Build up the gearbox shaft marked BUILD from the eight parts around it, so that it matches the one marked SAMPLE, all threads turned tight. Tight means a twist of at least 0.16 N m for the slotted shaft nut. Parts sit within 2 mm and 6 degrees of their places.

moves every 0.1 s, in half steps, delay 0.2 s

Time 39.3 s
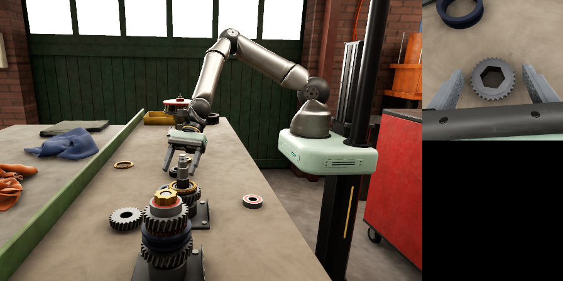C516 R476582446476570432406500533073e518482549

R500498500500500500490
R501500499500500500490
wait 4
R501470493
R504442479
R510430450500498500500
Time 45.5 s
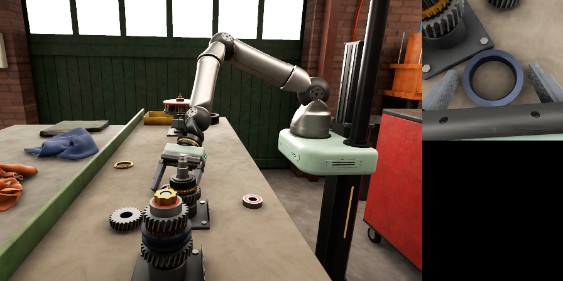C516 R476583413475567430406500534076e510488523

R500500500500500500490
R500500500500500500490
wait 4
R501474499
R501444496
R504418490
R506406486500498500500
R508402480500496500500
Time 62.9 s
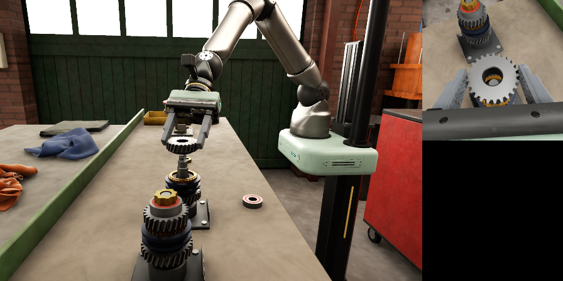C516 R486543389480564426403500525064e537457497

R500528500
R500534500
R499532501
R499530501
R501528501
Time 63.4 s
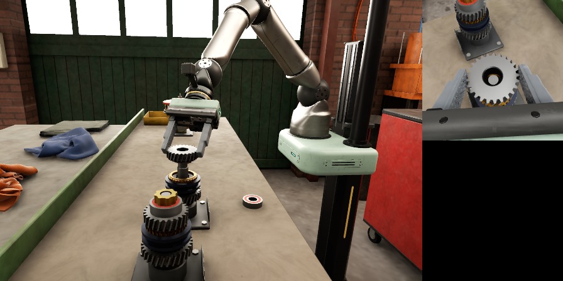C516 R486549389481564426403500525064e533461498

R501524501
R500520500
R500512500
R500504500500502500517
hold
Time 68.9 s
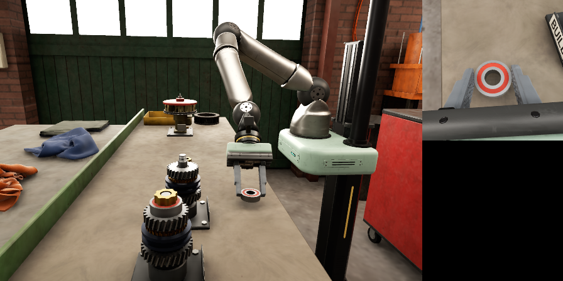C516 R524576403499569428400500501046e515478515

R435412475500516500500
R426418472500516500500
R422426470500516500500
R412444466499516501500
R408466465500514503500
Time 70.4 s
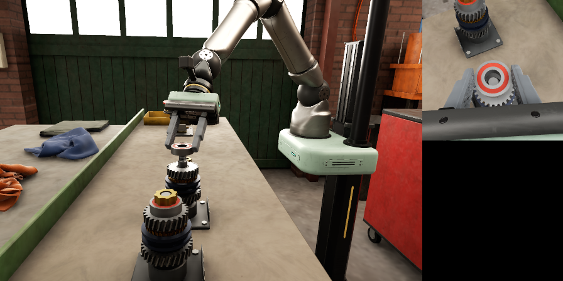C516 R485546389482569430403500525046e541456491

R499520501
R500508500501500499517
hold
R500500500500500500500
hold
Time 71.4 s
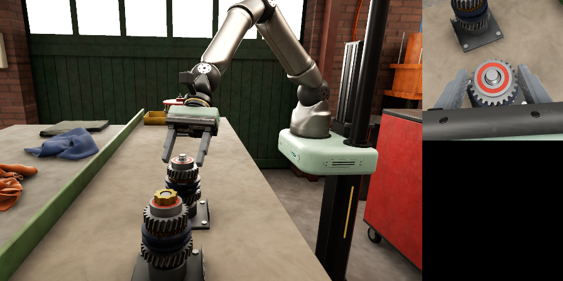C516 R485553389482569430403500525063e536460491

R499474544523450542500e521476521
R497496557530436552490
R494510562531430557500
R497514562531426554500
R496518564531424551500
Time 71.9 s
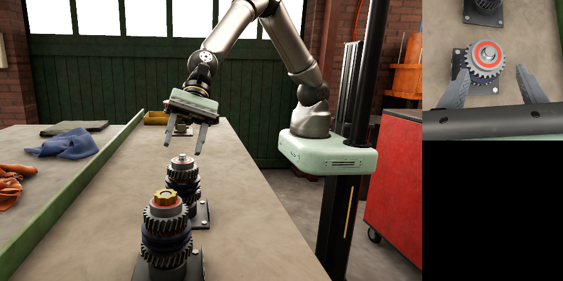C516 R485549401484577438412460473053e541454497

R497518562530422549500
R497518562528420548500
R496518561528420545500
R497518562528418542500
R497518562528416540500
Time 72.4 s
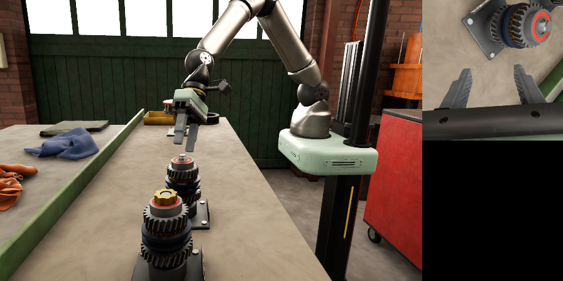C516 R484554417487585449473447419053e540453504

R496518564527416538500
R496518564527414535500
R497516562525412531500
R497516562524410530500e482512544
R497516562523410528500e482512544
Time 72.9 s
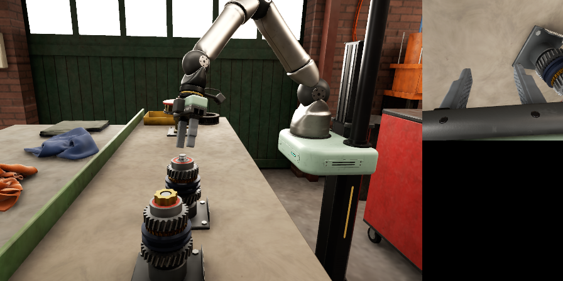C516 R483559434490592463559475423053e537454513

R496516564523410525500e484514541
R496516561524408521500e484516541
R497518562523408520500
R496516564521406516500
R497516562521406513500
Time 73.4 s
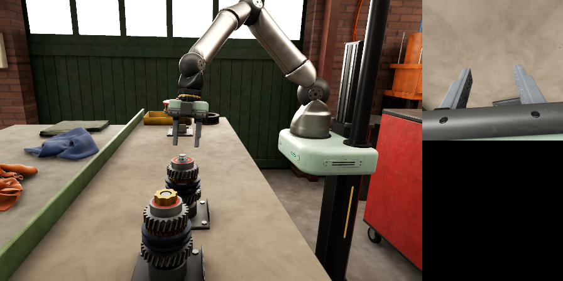C516 R482563452494597477600505496053e533457525

R496518561518406510500
R497518562518406507500
R497522562517406506500
R497526557517410503500
R497530545514428500500
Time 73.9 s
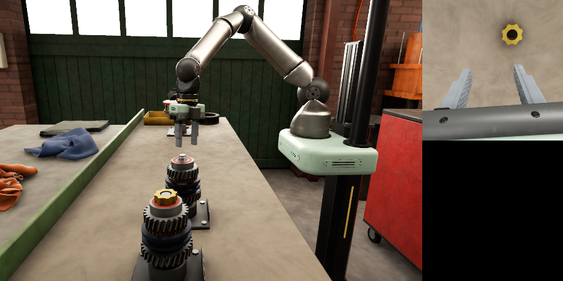C516 R481569471498600493555507583053e528465539

R499528530508448500500e483528523
R500516514504472499500e489518514
hold
R500500500
hold
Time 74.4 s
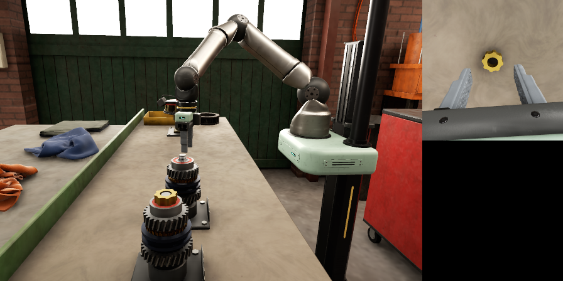C516 R480574478500600500517500599053e524470543

hold
hold
R501500499
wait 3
R500524500
R499546501
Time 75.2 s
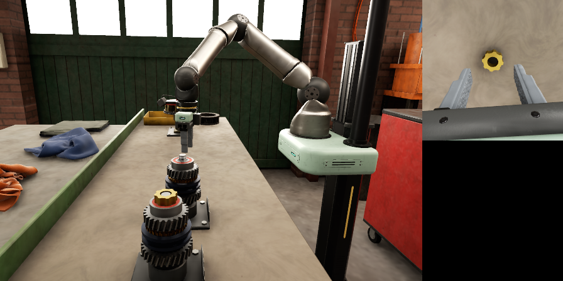C516 R481574478500600500517500598053e524470543

R497550500
R499540501
R500522500
hold
R500500500
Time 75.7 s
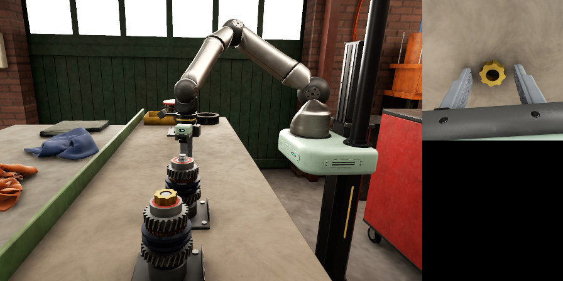C516 R480584478501600500517500598053e520474542

R500500500500500500460
R500500500500500500460
R500500500500500500461
hold
hold
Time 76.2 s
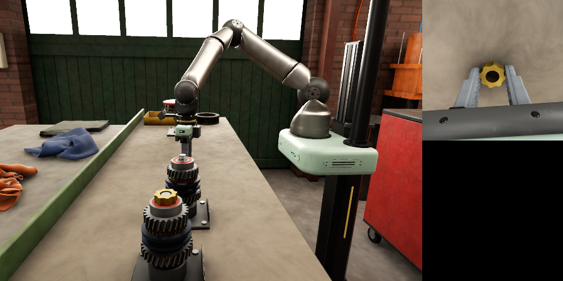C516 R480585478500600500517500598030e520475541

hold
R500474486500496500500
R501446467500490500500
R506438441500482500500
R506442418500476500500e493496462
R506448404500472500500e486506449
R507456400500470500500e484510442
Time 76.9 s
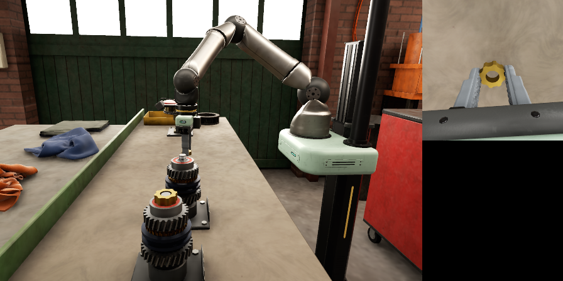C516 R481574469500600500507500600030e521472538

R507460397500470500500e484512436
R507458397499470501500e486514432
R507458400499470501500e487516431
R506458398500470500500
R506458398500470500500
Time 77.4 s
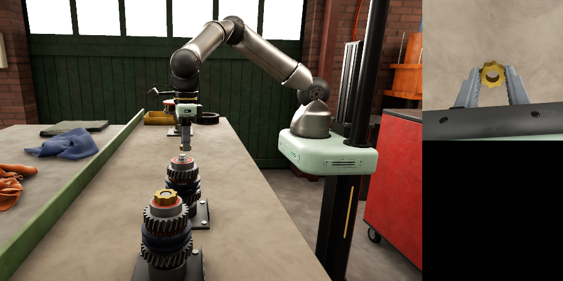C516 R483560438500600500476500597030e517476518

R507458400500470500500
R506458398499470501500
R507462397499470501500
R507470397500470500500
R507480400500472500500
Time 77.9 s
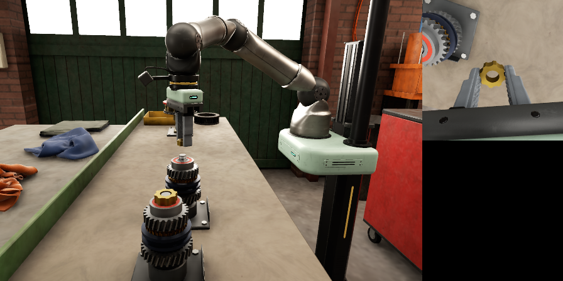C516 R485550412500600500451500587030e516480499

R506496418499480501500e518542417
R503506443499488501500e514536441
R500506472499494501500e506520469
Re500504492
R500500500
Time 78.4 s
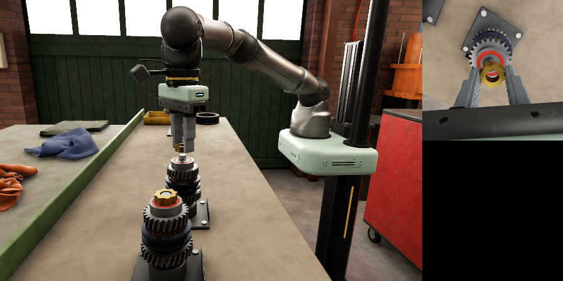C516 R486547390500600500435500576030e521492474

hold
hold
R499506501
R499512501
R500514500
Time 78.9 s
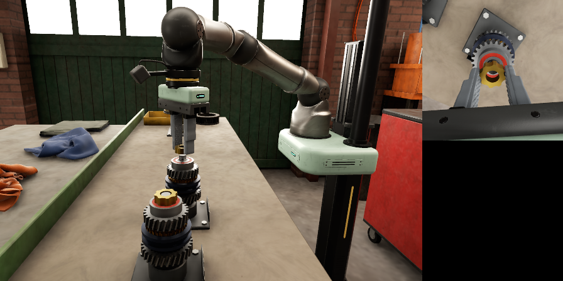C516 R486547390500600499435500576030e521491474

R500512500500508500500
R500508500500544500500
R500504500500582500500
R500502500500600500500
R500502500500604500500
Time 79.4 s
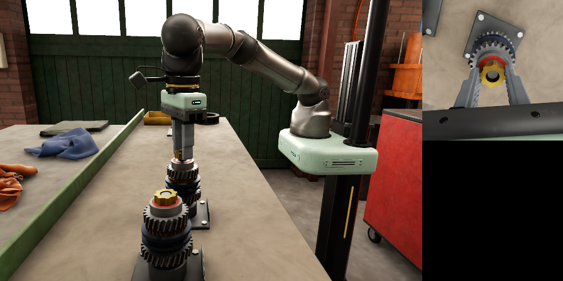C516 R486550390500600500463500593030e522491474

R500502500500604500500e506494497
R500502500500604500500
R499502501500604500500
R499502501500604500500
R499502501500604500500
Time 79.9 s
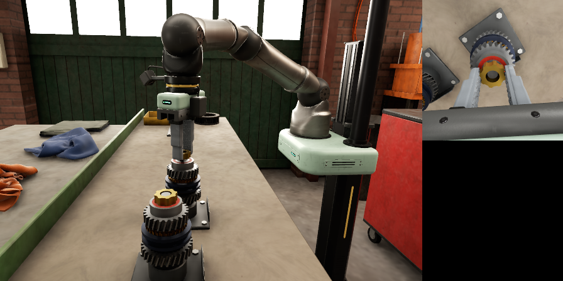C516 R486550390500600500550500587030e523489473

R500502500500604500500
R500502500500604500500e506494497
R501502501500604500500
R501502501500604500500
R501502501500604500500
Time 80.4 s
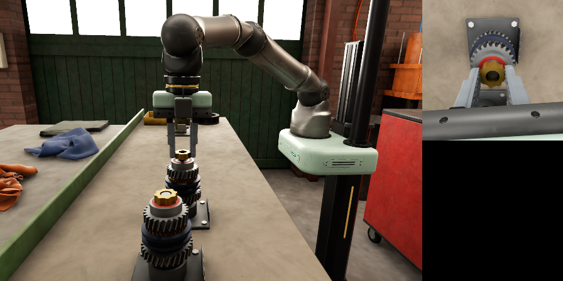C516 R486550390500600500600500505030e526486471

R501502501501604499500
R501502501501604499500
R501502501500604500500
R501502501500604500500e508494494
R501502501501602499500
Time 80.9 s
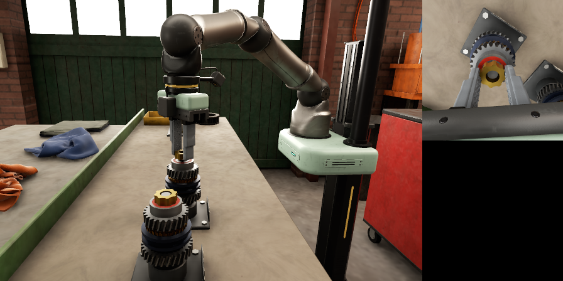C516 R486550390500600500558500419030e530483469

R501502501500604500500
R501502501500604500500
R503502500500602500500
R503502500500604500500
R503502500499604499500
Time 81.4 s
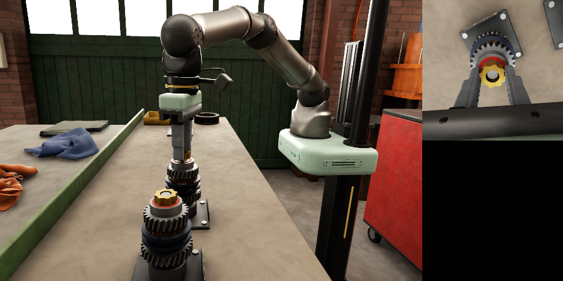C516 R486550390500600500463500407030e533481467

R501502499499604499500e508496494
R501502499500604500500
R501502499500602500500
R501502499500598500500
R501502499500574500500
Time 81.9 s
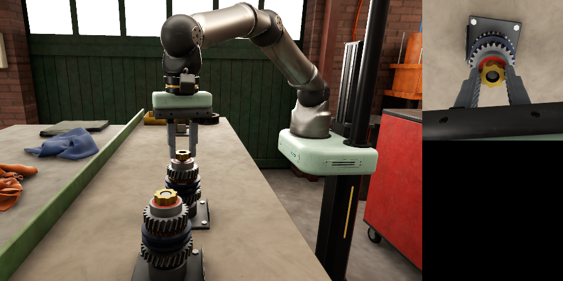C516 R486550390500600500402500480030e537479464

R501502499500548500500
R500502500500536500500
R500502500500534500500
R501502499500534500500
R501504499501534499500e527500476
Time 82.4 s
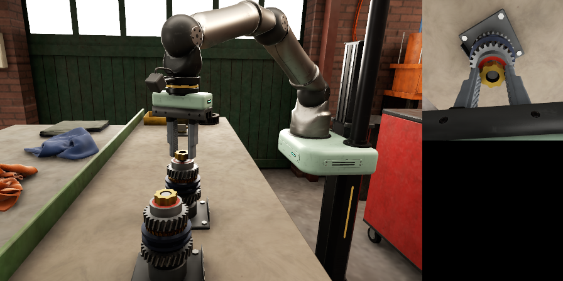C516 R486550390500600500407500537030e540478462

R500504500501530499500e547500459
R500504500500528500500e549504456
R500504500500526500500e548514455
R500504500500526500500e547522453
R500504500500526500500e547530450
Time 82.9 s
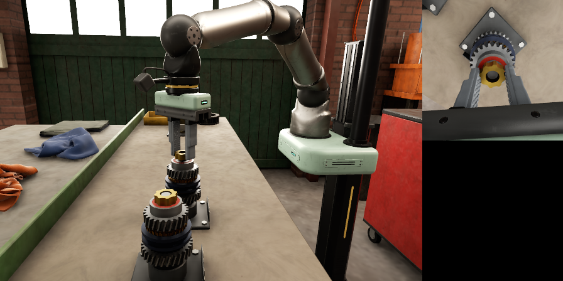C516 R486550390500600500424501565030e550479453

R499506501501526501500e545540449
R500506503503526500500e542554446
R500504500501522501500e538560450
R500502500
hold
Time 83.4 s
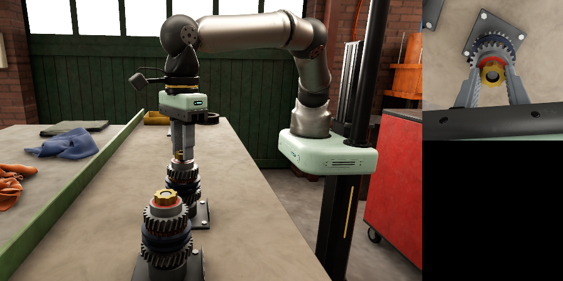C516 R486550390501600500441501581030e560487442

R500502500
hold
R500502500500500500513
hold
hold
hold
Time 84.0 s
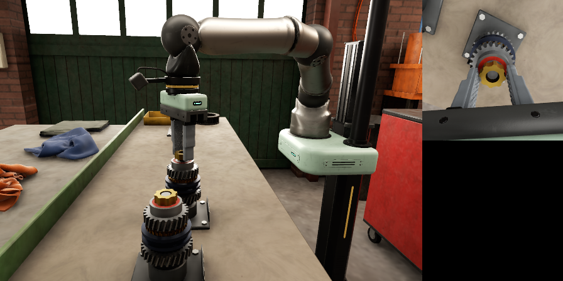C516 R486550390500600500444500583043e563491439

R500500500500486500500
R500500500500446500500e497500500
R500500500500412500500
R500500500500398500500
R500500500500396500500
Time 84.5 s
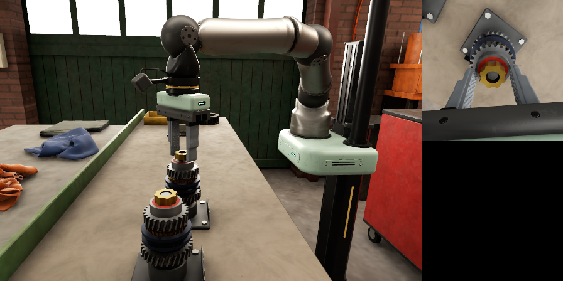C516 R486551390500600500423500564043e563491439

R500500500500396500500
R500500500500396500500e496494504
R500500500500396500500
R500500500500396500500
R499498501500396500500
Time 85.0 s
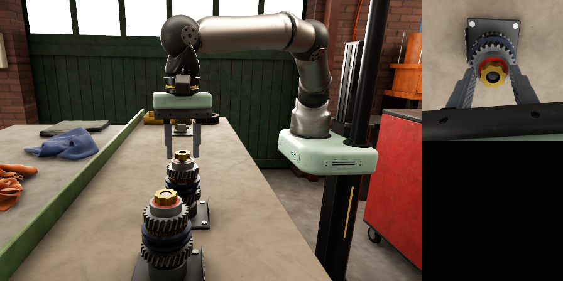C516 R486551390500600500405500470043e561488441

R500500500500398500500
R501500499500398500500
R500500500500396500500e496492507
R499500501500396500500
R500502500500396500500
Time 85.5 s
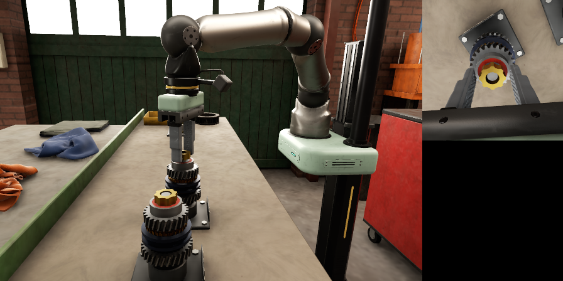C516 R486550390500600500473500404043e559485444

R500498500500396500500
R500498500500396500500
R500500500500396500500e493494507
R500500500500396500500
R500500500500396500500
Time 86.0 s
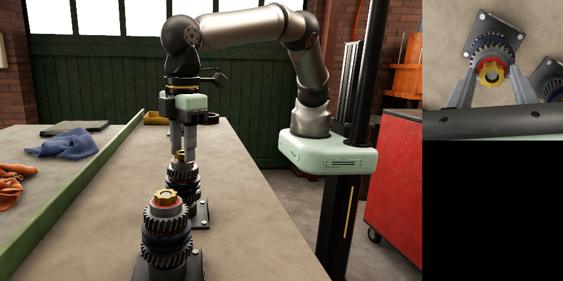C516 R486550390500600500567500426043e556482447

R500500500500396500500
R500500500500398500500
R500500500500396500500e493494510
R499500501500396500500
R500500500500396500500
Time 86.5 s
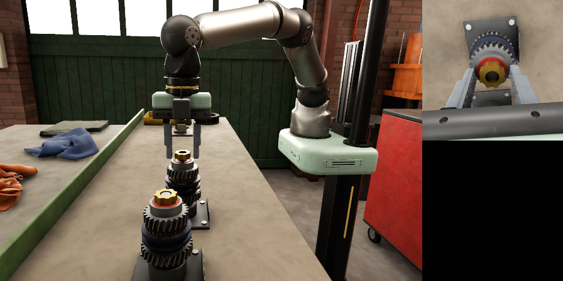C516 R486550390500600500599500516043e553480450

R500498500499396501500
R500498500499398501500
R500500500500398500500e492498508
R500502500500396500500
R501500499500396500500
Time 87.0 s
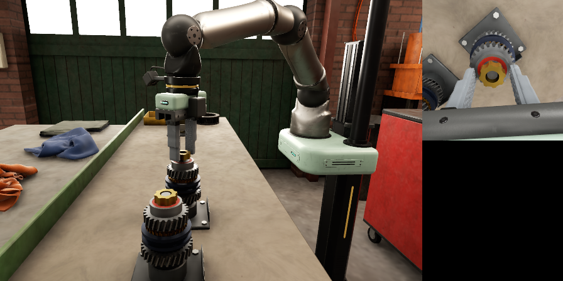C516 R486550390500600500541500591043e550478453

R500498500500396500500
R500500500500396500500
R500500500500410500500
R500500500500450500500
R500500500
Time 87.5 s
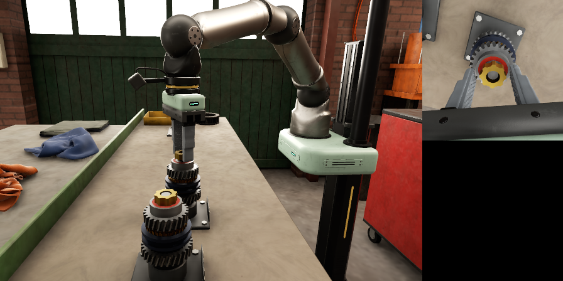C516 R486550390500600500440500580043e545478457

hold
R500500500500500500460
R500500500500500500460
R500500500500500500467
hold
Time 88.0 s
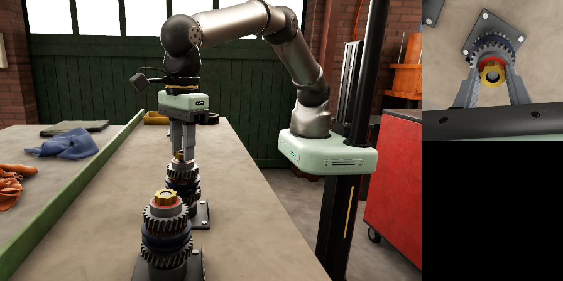C516 R486550390500600500435500576030e545478457

R500500500500514500500
R500500500500554500500
R500500500500588500500
R500500500500602500500
R500500500500604500500
